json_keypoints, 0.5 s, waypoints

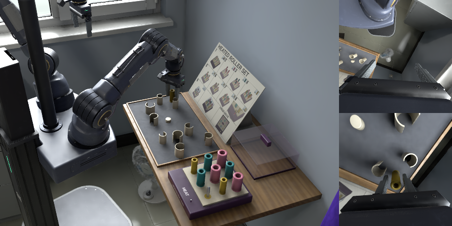R 580 -19 44, 0 0 -100, -28 96 0, 40. L 282 258 370, 0 0 -100, 0 100 0, 110. Base. Camera -458 -1268 1161, 51 62 -60, 78 -62 2
{"right": {"points": [580.2, -18.8, 163.9, 588.3, -47.6, 44.0, 571.7, 9.7, 43.9]}, "left": {"points": [282.3, 257.8, 489.5, 282.0, 322.9, 369.5, 282.0, 192.9, 369.5]}, "base": [0.0, 0.0, 0.000]}

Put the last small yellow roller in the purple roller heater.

{"right": {"points": [579.8, -18.9, 170.3, 584.7, -36.2, 50.3, 574.7, -1.9, 50.3]}, "left": {"points": [282.1, 257.7, 489.5, 281.9, 322.8, 369.6, 281.9, 192.8, 369.5]}, "base": [0.0, 0.3, 0.000]}
